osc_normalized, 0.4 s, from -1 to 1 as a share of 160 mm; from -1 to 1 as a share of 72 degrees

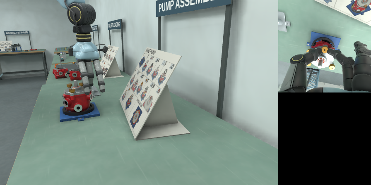R 539 -183 132, 0 6 -100, 8 -99 -6, 15, tips 0 -20 175, 30 100 175, 0 18 177, -30 94 176. Base. Camera 378 -1063 338, 40 87 -28, 91 -42 -2

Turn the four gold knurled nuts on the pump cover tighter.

[0.000, -0.001, -0.003, 0.000, 0.000, 0.026, 0.78, 0.000, -0.122, 0.050, 0.000, 0.000, 0.000, 0.000, 0.181, 0.087, 0.000, 0.000, 0.000, 0.000, 0.000, 0.000]
